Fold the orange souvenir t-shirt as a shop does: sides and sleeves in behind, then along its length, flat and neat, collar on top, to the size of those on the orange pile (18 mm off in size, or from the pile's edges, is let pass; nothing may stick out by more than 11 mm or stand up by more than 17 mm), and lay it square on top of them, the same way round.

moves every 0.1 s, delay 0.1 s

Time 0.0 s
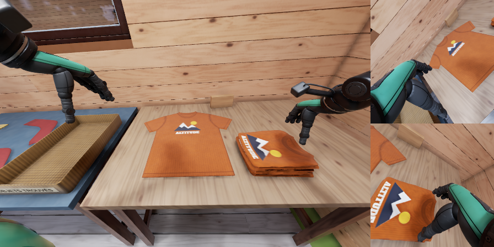C536 R594572335500600500530500596096t515488623i521606624m504606625r487607622l472604602e607572244 L439537323500600499471499404096t515512623i521394624m504394625r487393622l472396602e378541262 E518525

hold
E497510
E490534
E482563
E477580
E478575
E485551
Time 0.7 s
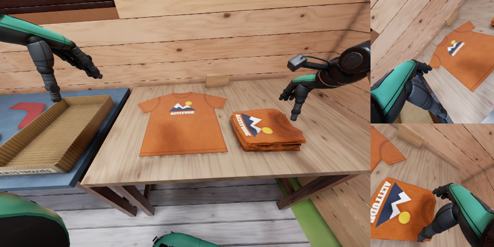C549 R587568343500600500523500597096t515488623i521606624m504606625r487607622l472604602e606567253 L433532321500600499477499403096t515512623i521394624m504394625r487393622l472396602e377536256 E514538

hold
hold
hold
hold
hold
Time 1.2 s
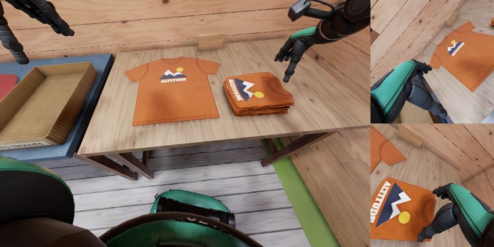C557 R582565347500600500519500598096t515488623i521606624m504606625r487607622l472604602e605565259 L430529320500600499481499402096t515512623i521394624m504394625r487393622l472396602e376534252 E511546

hold
B500501500
B499504498
B497511494
B495519490
B493527487
B491533484
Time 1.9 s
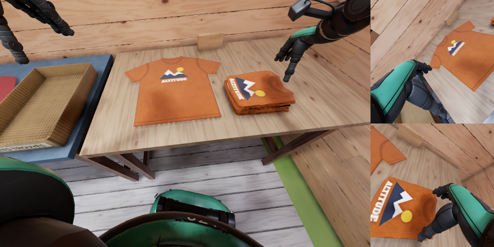C557 R582565347500600500519500598096t515488623i521606624m504606625r487607622l472604602e605565259 L430529320500600499481499402096t515512623i521394624m504394625r487393622l472396602e375534252 E511546

R498499500 B489539481
B488544478
B487549476
B487552474
B486555473
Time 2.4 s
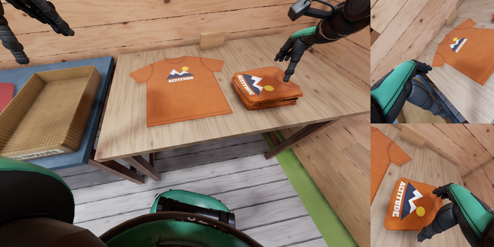C557 R582565347500600500519500598096t515488623i521606624m504606625r487607622l472604602e605565259 L430529320500600499481499402096t515512623i521394624m504394625r487393622l472396602e375534253 E511546

B486556472
B485557472
B486557472
B486555473
B487552474
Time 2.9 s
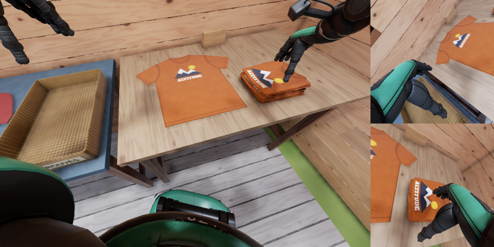C557 R582565348500600501519499598096t515488623i521606624m504606625r487607622l472604602e605565259 L430530320500600499481499402096t515512623i521394624m504394625r487393622l472396602e376534253 E511546

B487548476
B488545478
B489539481
B491533484
L501499500 B493526487
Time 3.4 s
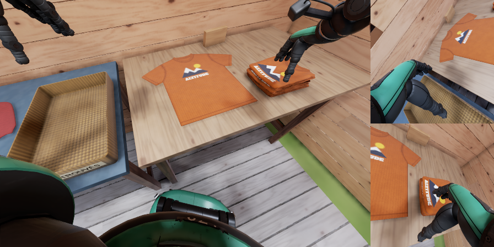C557 R582565348500600500519499598096t515488623i521606624m504606625r487607622l472604602e606565259 L430530320500600499481499402096t515512623i521394624m504394625r487393622l472396602e376534252 E511546

B495519490
B497511494
hold
hold
hold
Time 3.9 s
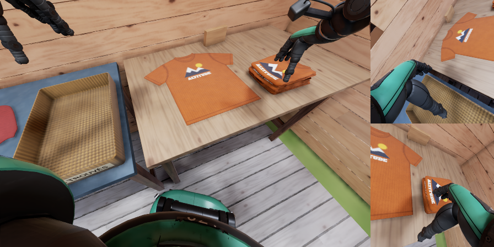C557 R582565347500600500519500598096t515488623i521606624m504606625r487607622l472604602e605565259 L430529320500600499481499402096t515512623i521394624m504394625r487393622l472396602e376534252 E511546

hold
hold
R494499498500501500500i500499500m500499500r500499500 L501502505500501500500t500499500i500501500m500501500r500501500l500501500
R489500497500502500500t500502501m500498500r500498500l500499501 L505504511500502500500t500498501i500502501m500502500r500502500l500502501
R484500496500502500500t500506502i500497501 L507506517500503501500t500493502i500503501r500502500l500501501
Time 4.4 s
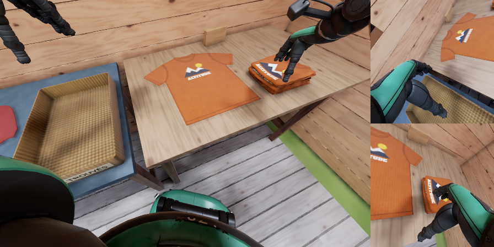C557 R580565347500600501521499598096t515488623i521604624m504606625r487606622l472604602e605565259 L431530322500600499479499402096t515511623i521396625m504395625r487394622l472397603e376533253 E511546

R481501495500503500500t500502501m500498500r500498500l500498501 L508507520501504501500t500497501m500503500r500503500l500503502
R478500493500504500500t500501500m500498500 L509508522501505501500l500502501
R474501493500504500500t500501500i500497500m500497500r500498500 L510510524501505500500t500499500i500503500m500503500r500502500l500501500
R472501492500504500500t500504501i500498501m500499500r500498500l500499501 L511512527501506500500t500497501i500502501m500501500r500503500l500501500
R471502492500504500500t500511502i500495501m500498500r500496500l500497502 L511514530501506501500t500489502i500505501m500503500r500505500l500501501
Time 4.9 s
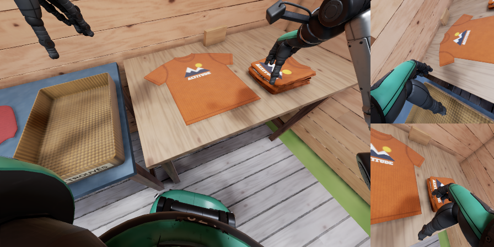C557 R569566344500600501527499596094t515492624i521601625m504602625r488603622l472602603e601567262 L435535334499600500471499404092t515506625i521400626m504398625r488398622l473402605e377528257 E511546

R469503491500505500500t500503500i500499500m500499500l500499501 L512516532501507501500t500497500i500503500m500505500
R467503491499505500500t500508502i500495501m500497500r500495500l500496502 L512517533501507501500t500494501i500504501m500502500r500505500l500501500
R465504490499505500500t500496499i500501499r500498500l500499501 L511519533501508501500t500505498i500499499m500502500r500502500
R464504490499506500500t500498499i500497499m500495500r500495500l500496502 L511520534502508501500t500500499i500502499m500505500r500505500
R464505489500506500500t500496498m500495500 L510522534502508501500i500501499r500504500l500503502
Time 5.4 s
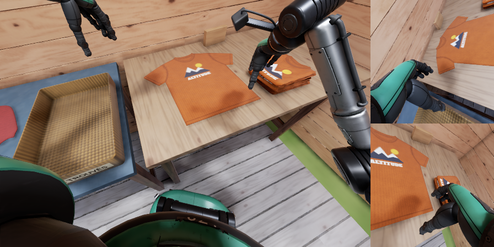C557 R552568339500600500535500593086t515497625i521597626m504599625r488597622l472598606e592569267 L441544350497600501459499409084t515502625i521403626m504403625r488404622l473404606e381520265 E511546

R463505490500506500500t500501499i500496500m500495500r500495500l500497501e486496512 L510524534502508501500t500497500i500503500m500505500r500505500l500505503
R463507490500506500500t500504500i500496500m500495500l500497501e498482514 L509526534501508501500t500496500i500505500m500505500r500504500e512494521
R464507490500506500500t500505500i500494500m500495500r500495500l500497501e504470516 L508526534501508501500t500496500m500505500r500505500l500502501
R465508489499507500500t500505500m500495500l500497502e503465517 L507528533501508501500t500496500i500504500m500505500r500504500l500502501
R466509489499508501500t500504500i500495500m500495500r500495500l501495502e497465518 L506528532502508500500t500497500i500505500m500505500r500505500l500503500
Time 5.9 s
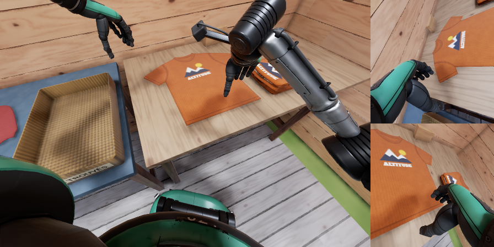C557 R534571334501600500546499589074t515501625i521590625m504591625r488590622l472593608e590560274 L445557367495600502447499415071t515497625i521410625m504411625r488412621l473409609e387516276 E511546

R467512490500509501500t500504500i500496500m500495500r500496500e491469518 L505530529502508500500t500496500m500505500
R468514490500509501500t500504500i500495500m500495500r500495500l500495501e486474517 L505531528501507500500i500504500m500505500r500505500l500504500
R469515491500508500500t500504500i500496500m500495500r500496500l500497500e482479515 L505531527501507500500t500496500i500505500m500504500e518500521
R471517491500508500500t500504500i500495500m500495500r500495500l500498499e479484513 L504530526501507500500t500496500m500504500r500504500l500504500e520498521
R473518492500508500500t500504500l499501499e478489511 L503529524501506501500i500505500e519499520
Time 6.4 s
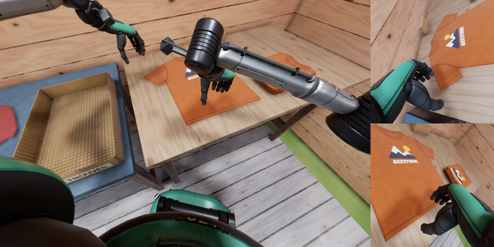C557 R518579329501600500558499581061t515507625i521583625m504583625r488584622l473583611e582548282 L447572381495600504436500423059t515492625i521417625m504418625r488418622l473415609e396515287 E511546

R475518492500508501500t500504500i500496500m500496500r500496500l499503498e478493509 L502528522501506501500t500496500i500505500m500503500r500503500l500503500e520502519
R477516493500507501500t500504500l499504498e479496508 L502527519501505500500t500496500e518504517
R479516493500506500500t500504500i500497500m500496500r500497500l499507498e480498506 L501525517501505500500t500496500i500503500m500503500r500503500l500502500e517506515
R481515494500505500500t500505500l499508498e481499505 L500523515501505501500t500496500e516507514
R484513495500504500500t500505500i500497500r500497500e483497504 L500519514501504501500i500503500r500502500l500502500e515507512
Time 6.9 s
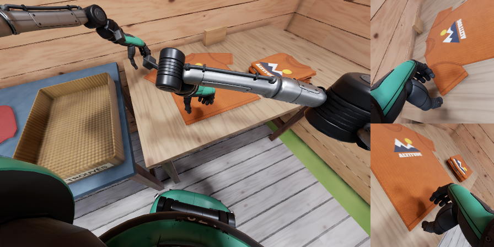C557 R507588326501600500568499574050t515513625i521578625m504578625r488579622l473585610e572546286 L448586391494600505429500429049t516486625i521422626m504422625r488422622l473419609e405518296 E511546

R487511495500504500500r500498500e486496503 L500517511501503500500t500487498i500508499m500504499e512509510
R490509496500503500500t501512498i500493499m500496499e489496503 L500514508501503500500t500498500i500501500m500501500
R493505498t500502500i500499500m500499500l500496500 L500508505t500489498i500505499m500504499
Rt500499500i500501500l500492500 Lt499504500i500496500m500499500
hold
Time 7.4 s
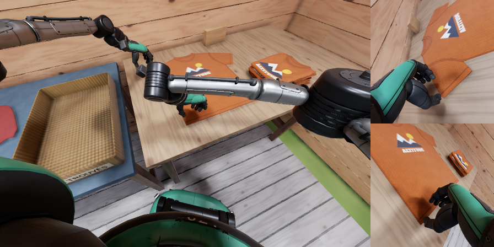C557 R502591324501600500571499571041t515520624i521575625m504576625r488577622l473585609e567544287 L448592395494600506426500432035t515477623i521427625m504425625r488422622l473420609e410521299 E511546

L500499499t500506501m500498501
Rl500497500
hold
L500500500
R501503500e501498500 L501502501
R501506500e501496500 L501505502499499499500
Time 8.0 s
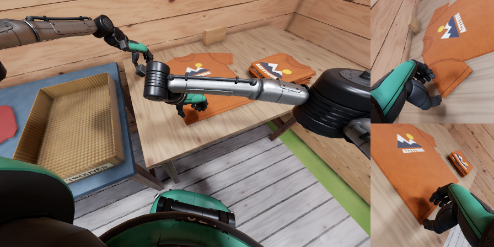C557 R502591324500600500571499571044t515517624i521576625m504576625r488577622l472580609e567544287 L448592395494600506427500432044t515483624i521423625m504423625r488422622l473420609e410522299 E511546

R501510501500501500500e501495500 L501510503
R502512501e501496501 L501513504499499499500e509505506
R502514501e501494501 L502515505499499499500e513502508
R502515502e501493501 L502515506498499499500e517500509
R502514502e500496500 L502514505498499499500e518500509
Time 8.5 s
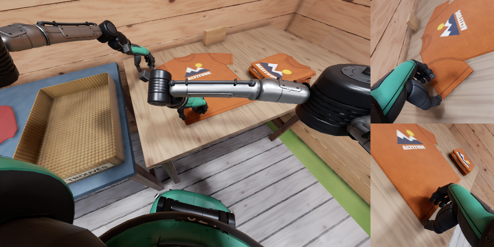C557 R503597325501600500571499570044t515517624i521576625m504576625r488577622l472580609e567541288 L448598396496600504428500431044t515483624i521423625m504423625r488422622l473420609e415523303 E511546

R501514501e500502500 L502513505499499499500e518500508
R501511501e500504499 L501510504e514500506
R501509500 L500507503e511500505
R501504500 L500504501
hold
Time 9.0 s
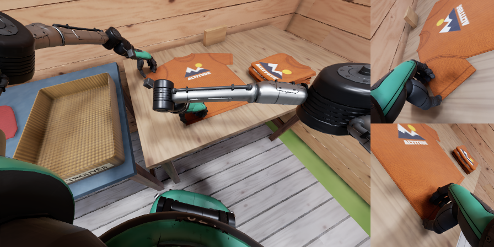C557 R504603326500600500571499570044t515517624i521576625m504576625r488577622l472580609e567543288 L449603399497600503428500430044t515483624i521423625m504423625r488422622l473420609e421524306 E511546

hold
hold
Ri500501501m500501501
hold
Rm499502501
R500503500
R501504500i501502500
R501504500
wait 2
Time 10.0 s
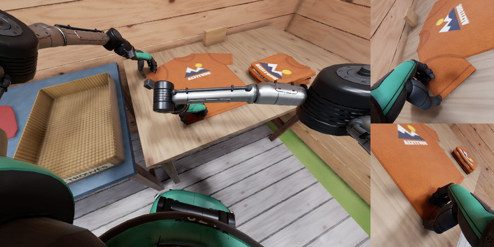C557 R504603326501600501571499570044t515517624i521576625m504576625r488577622l472580609e567543288 L449603399497600503428500430044t515483624i521423625m504423625r488422622l473420609e421524306 E511546

Rm500503500
Rt500502500i500499500m500500501r500498500l500498500 Lt500498500i500501500m500502500r500502500l500502500
Rt500507499i500497500m500499500r500493500l500493500 L500499500t500496500m500501500r500506500l500506500
R500502500t501515498i500492499m500496500 Lt500490499i500504500m500503499
Rt502525494i500486498m500493499l500495500 L500499500t500497500m500503500r500503500l500503500
R500502499499500501500t502528491i499483496m500491498r500497500l500496500 Lt500493499i500504500m500503500r500503500l500503500
R500502499t501517494i499487497m500492498r500495500l500495500 Lt500503500i500500501m500501500r500499500l500499500
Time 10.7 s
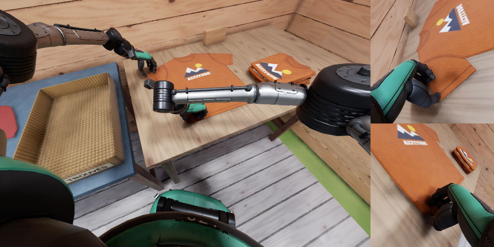C557 R504603326501600501571499570011t517540619i521564624m504569624r488570622l472572609e567543288 L449603398497600503428500430034t515476624i521427625m504427625r488428622l473426609e421523305 E511546

Rt500502500i500495499m500495500r500494500l500493500 L500499500i500501500m500501500l500499500
Rt499492504i500500501m500498501r500494500l500494500
Rt499491504 Lt500500501i500502500r500502500l500502500
Rt499489504i500504501m500502501r500501500l500502500 Lt500490498i500505499m500502499
Rt499487504i501508502m500505502r500506500l500506500 Lt500499500i501500500m499500500
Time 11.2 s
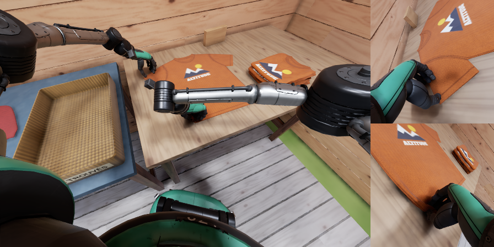C557 R504603326500600500571500570011t516537622i520561623m504565624r488563622l472565609e567543288 L449603399497600503428500430032t515476624i521429625m504428625r488429622l473427609e421523306 E511546

Rt499487503i501509502m500505502r500507500l500507500 Lt501490498i500505499m500504499
Ri501509502m500506502 Lt500504501i500499501m500501501
Ri500508501 Lt500497500i500502500m500501500
Ri500507501m500505501 Lt499505501i500498500
Ri500507501 Li500499500
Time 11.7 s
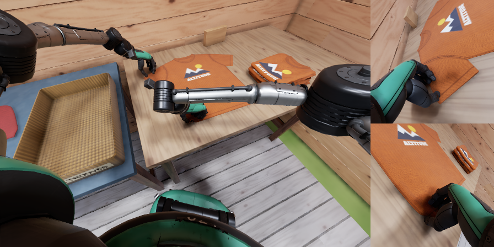C557 R504603326500600501571499570030t515524624i521569625m504569625r488570622l472572609e567543288 L449603399497600503428500430027t515473624i521432625m504430625r488430622l473427609e421523306 E511546

Rt500503500i500503501m500501501r500496500l500497500 Lt500501500i500500501r500502500l500502500
Rt501509498i500498500m500498500r500495500l500495500 Lt501493499i500504500m500502500
Rt501517496i500493499m500496499 Lt500500501i500501500m500499500
Rt502521494i500490498m500495499 Lt501492499i500504499m500502500
Rt502523491i500487496m500493498r500498500 Lt499502500i500501500r500501500l500502500
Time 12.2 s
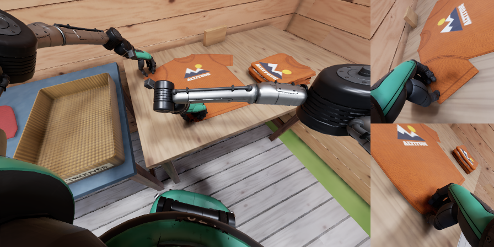C557 R504603326500600501571499570012t516539621i521565624m504567624r488566622l472567609e567543288 L449603399497600503428500430025t515472624i521433625m504430625r488431622l473429609e421523305 E511546

Ri500489497m500494499r500498500l500498500 Lt500497499m500501500r500502500l500503500
Rt501506498i500494499r500497500l500497500 Lt500490498i500505499m500502500
Rt500500501i499497500m500499501l500497500 Lt500501500i500501500m500503500l500501500
Rt500497502i499498500r500497500l500497500 Lt500496499i500504499m500502500
Rt499495503i500499501r500497500l500497500 Lt499507502i500498501
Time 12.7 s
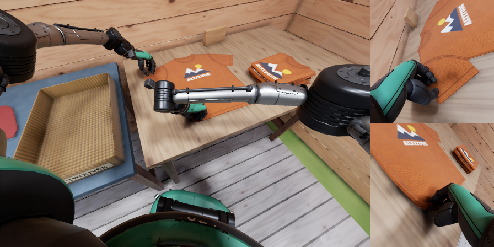C557 R504603326500600501571499570001t516545620i521561624m504562624r488562622l472564609e567543288 L449603399497600503428500430017t515467623i521437625m504434625r488433622l472432609e421523306 E511546

Rt499495502 Lt500502501i500500501m500503500r500503500l500502500
Rt499493503i500501501m500501501r499500500l501500500 Lt500498500i500501500m500501500
Rt499490502i500503501r500503500l500503500 Lt500500501i500501500r500501500
Rt500490502m500501501r500504500l500504500 Lt500501500m500501500r500501500
Rt500497501m500502501r500499500l500499500 Lr500503500l500503500
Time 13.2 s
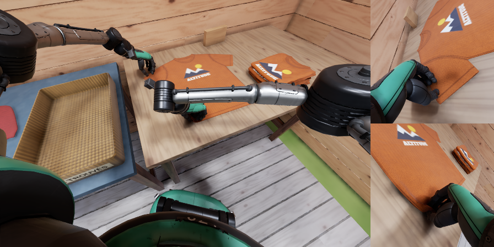C557 R504603326500600501571499570013t515534623i521561625m504562624r488563622l472564609e567543288 L449603399497600503428500430017t515469624i521437625m504435625r488436622l472434609e421523306 E511546

Rt501505499i500499500m500500501r500496500l500496500 Lt501494498i500503499
Rt501514497i500496499m500498500 Lt500499500i500501500r500501500l500502500
Rt502520494i500492498m500496499 Lt500497499i500502499r499500500
Rt501514495m500497499 Lt501488496i500507498m500504499
Rt500506498i500496499r500498500l500499500 Lt502477491i499513496m500507498
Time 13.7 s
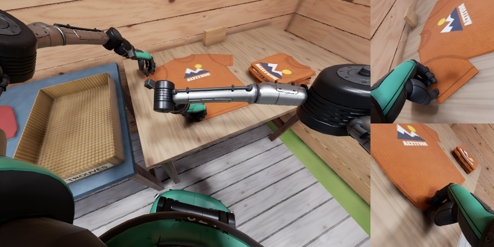C557 R504603326500600501571499570001t516544622i521559624m504560624r488559622l472561609e567543288 L449603399497600503428500430010t515464623i521440624m504437625r487438622l472436609e421523305 E511546

Rt500502499i500497499m500499500l500498500 Lt503477491i499512496
Rt500499500i500498500m500500501 Lt499511504i500494502m500499501
Rt500504499i500497499m500499500 Lt500511504i500497501r501503500l500502500
Rt501508497i500494498m500498499 Lt499512505i501497502m500498502r501502500
Lt500502501i500499500r500502500
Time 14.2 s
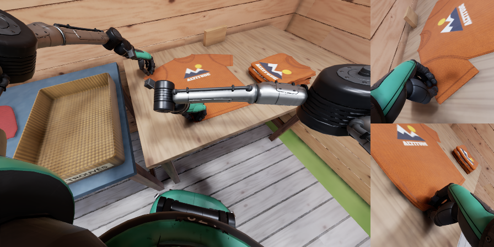C557 R504603326500600501571499570001t516543622i521559624m504560624r488557622l472559609e567543288 L449603399497600503428500430008t515463623i521441625m504439625r488440622l472438609e421523306 E511546

Ri500495499r500499500 Lt501490497i500504499m500503499
Rt501514494i499491497m500497499 Lt500499500i500503500m500503500r500503500l500503500
Rt503522489i499486495m500494498 Lt500495498i500503499m500502499
Rt503523489 Lt499506502i500498501m500500501r500502500l500502500
Rt503523488i500485494l500499500 Lt500499500i500501500m500501500
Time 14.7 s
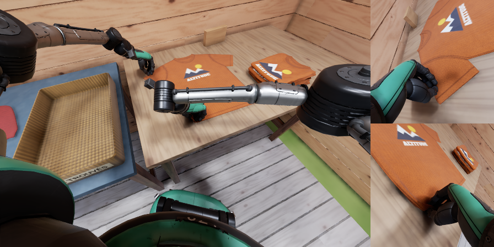C557 R504603326500600501571499570000t516545622i520559625m504558624r488556622l472559609e567543288 L449603399497600503428500430001t515459622i521444624m504443625r488443622l472441609e421523306 E511546

Rt503522489m501495498r500499500 Lt501490496i500506498m500503498
Rt502519490i499486495l500498500 Lt500503501i500499500m500501500
Rt502522488i498484494 Lt500497499i500502499m500502499r500505500l500505500
Rt502523488m500494498 Lt500507503i500498502m500499502r500502500l500502500
Lt500500502i500502501m500503501r500505500l501505500
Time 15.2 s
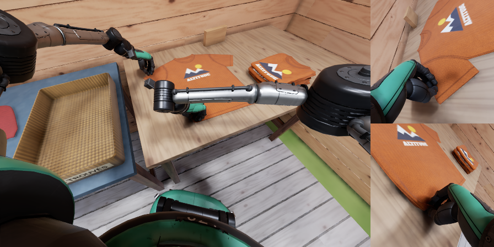C557 R504603326500600501571499570000t516545622i520559625m504558624r488555622l472557609e567543288 L449603399497600503428500430000t515459623i521445624m504444624r487446622l472444609e421523306 E511546

Li500502501m500503501r500503500
Ri500483494r500499500 Lt500496501i500505500m500505500r500503500
Lt500495498i500503499m500502499
Rt503524488 Lt502482493i499510496m500505498l500501500
Rm501494497l500499500 Lt503472486i499516493m501508496
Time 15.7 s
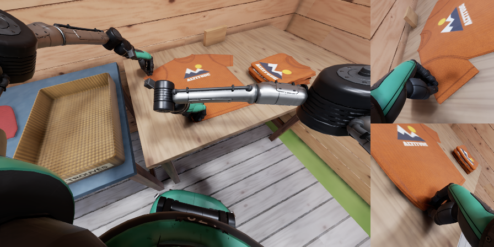C557 R504603326500600501571499570000t516545622i520559625m504557624r488554622l472556609e567543288 L449603399497600503428500430000t515457624i521447625m504449625r487449622l473447609e421523306 E511546

Ri500483493 Lt503478490i499513495m501506497
Rt503524487i500482493r500499500 Lt502488496i498509497m500503499
Rm500493497 Lt500501500i496501499m499500500
Lt500503500i499501499
Li500502499
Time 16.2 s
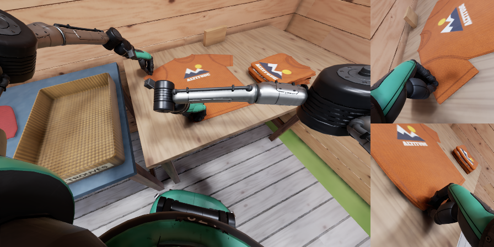C557 R504603326500600501571499570000t517545622i522559625m504557624r488553622l472556609e567543288 L449603399497600503428500430000t514454623i522447625m503449625r487449622l473447609e421523306 E511546

Lt501501500i500502500
Rt502525487
Lm500500501
hold
hold
L500495500
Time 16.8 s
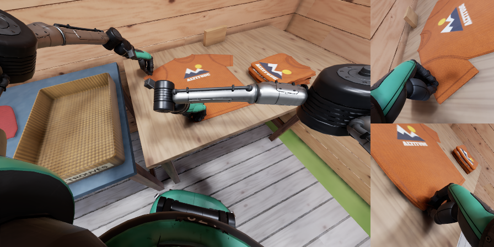C557 R504603326500600501571499570000t517545622i522559625m504557624r488553622l472556609e567543288 L449603399497600503428500430000t514455623i522448626m503450625r487449622l473447609e421523306 E511546

L500490500
L500489498500499499500t500502500i500499500m500498500r500499500l500498500
L500493496500498498500t500505501i500498500m500497500r500498500l500497500e490495495
L500497495500497498500t500512501i501489501m499490500r500492500l499492500e488497494
L500497495501498499500t500507501i501496500m500496500r500496500l500496500e487498494
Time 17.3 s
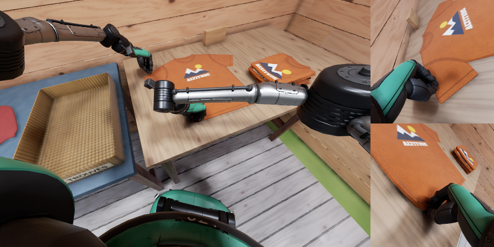C557 R504603326500600501571499570000t517545622i522559625m504557624r488553622l472556609e567543288 L449599397499600503430501428000t514460623i522445626m503446625r487446622l473444609e418521304 E511546

L500497495501498499500t500509501i500493500m501493500r500492500l500494500
L500498495501498499500t501503500i499499499m501498500r500497500
L500499496501498499500t501508500i499493499m501492500r500492500l500493500
L500499496501498498500t501502500i499498500m500498500r500498500l500497500e491499495
L500499496501498498500t500506500i499494500m500493500r500493500l500493500e490501495
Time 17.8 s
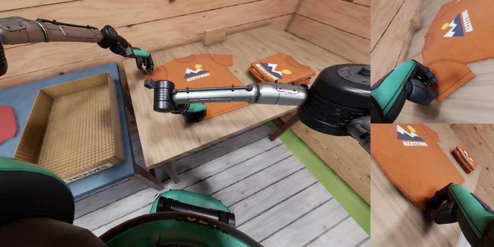C557 R504603326500600501571499570000t517545622i522559625m504557624r488553622l472556609e567543288 L449598395500600505433504426018t514470624i522436625m504437625r487437622l472435609e413519301 E511546

L500499497501497498500t501502501i499498500m500497500r500497500l500496500e492501497
L500500498t500507501i500493500m500492500r500492500l500491500
L501500497500498499500t501502501i500498500m500498500r500498500l500498500
L500500498500498499500t500506500i500494500m500494500r500494500l500494500
L500500498501498499500t500509500i500492500m500492500r500491500l500492500
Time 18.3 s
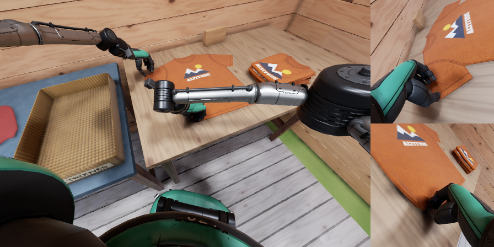C557 R504603326500600501571499570000t517545622i522559625m504557624r488553622l472556609e567543288 L450598393503600506436506424029t515475625i521431626m504431625r487431622l472428609e410518300 E511546

L500502499i500492500
L500503499m500495500
L501504499
L501504499
L500505500
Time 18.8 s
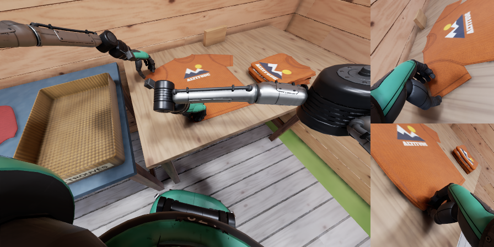C557 R504603326500600501571499570000t517545622i522559625m504557624r488553622l472556609e567543288 L450599393503600507437507423045t515484625i521423626m504423625r487422622l472421609e410518299 E511546

L500505500
L500506500
L500506500
L500507501
L500507501
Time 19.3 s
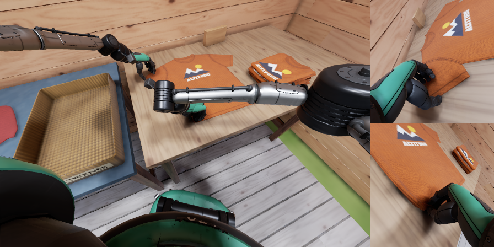C557 R504603326500600501571499570000t517545622i522559625m504557624r488553622l472556609e567543288 L450602393503600507437507423045t515484625i521423626m504423625r487422622l472421609e410520300 E511546

L500506500
L500502500
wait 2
Lt500498500i500502500m500502500r500503500l500502500
L501499501t500495500i500504500m500503500
Lt501493499i500503499m500501499r500505500l500504500
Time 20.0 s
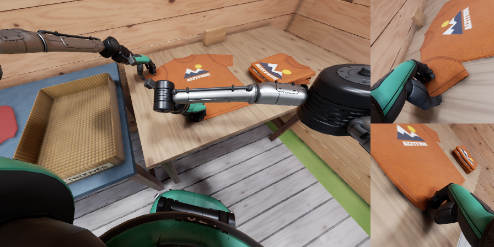C557 R504603326500600501571499570000t517545622i522559625m504557624r488553622l472556609e567543288 L450603393503600507437507423042t515482625i521425626m504425625r487424622l472422609e410521300 E511546

Lt501485497i500507499m500503499
L500500501t500497500i500502500m500501500r500504500l500504500
Lt500493499i500505500m500503500r500505500l500505500
Lt499505501i500500501m500503500r500502500l500502500
Lt500495499i500503499m500502500r500504500l500504500
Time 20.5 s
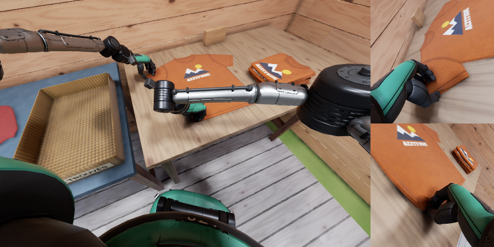C557 R504603326500600501571499570000t517545622i522559625m504557624r488553622l472556609e567543288 L450603393503600507437507423028t515472624i521431625m504428625r487430622l472428609e410521300 E511546

L501500501t500502501i500501500r500501500l500502500
Lt500499500i500502500r500503500l500504500
Lt501491498i500506499m500503499r500504500l500504500
Lt500501500i500499500m500501500r500501500l501500500
L500501501t500494499i500503499m500502500r500502500l500502500
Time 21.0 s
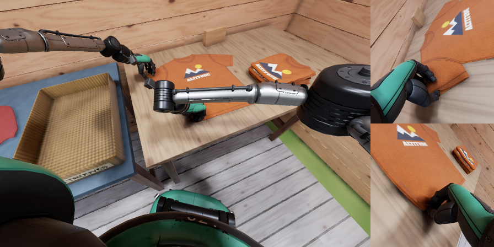C557 R504603326500600501571499570000t517545622i522559625m504557624r488553622l472556609e567543288 L450603393503600507437507423020t516468623i521435624m504430624r487434622l472432609e411521300 E511546

Lt499504502i500499501m500500501r500499500l500499500
Lm500504501
Lt500494499i500503500m500502500r500502500l500502500
L500500501t500499500i500501500
L501500501t500498500m500501500r500503500l500503500
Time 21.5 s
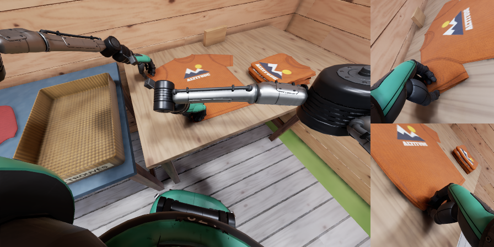C557 R504603326500600501571499570000t517545622i522559625m504557624r488553622l472556609e567543288 L450603393503600507437507423017t515467624i521436625m504433625r487435622l472433609e411521300 E511546

L501500501t501493498i500504499m500503499r500504500l500504500
Lt500500501i500501500m500502500r500502500l500502500
L500500501t500501500i500503500m500505500
Li500501501
Lt501492497i500504499m500502499r500503500l501503500
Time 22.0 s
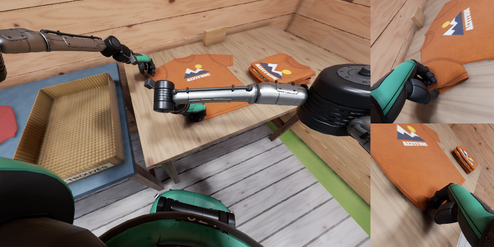C557 R504603326500600501571499570000t517545622i522559625m504557624r488553622l472556609e567543288 L451603394503600507437507423014t515467624i521438625m504437625r487438622l472436609e411521301 E511546

Lt500500501i500501500m500501500r501500500l501500500
Lt500499500i500501500r500505500l500505500
Lt500493498i500505499m500503500
L501500501t500500501i500501500m500503500r500501500l500501500
Lt501492498i500503499m500502499r500502500l500501500
